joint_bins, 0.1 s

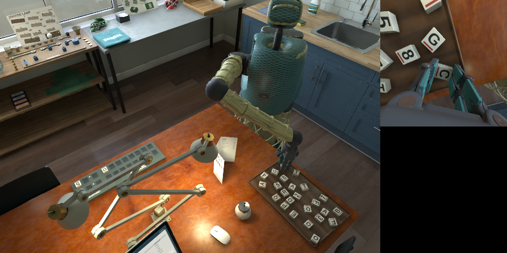R joints 108 0 63 109 -80 -60 -11, 522 227 34, 0 0 -100, -92 -38 0, 35. Torso joints 571. Base. Camera 1584 134 1301, -64 -30 -71, -40 92 -3

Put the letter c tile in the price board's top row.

130 129 129 129 130 128 129 49 128 128 128 128
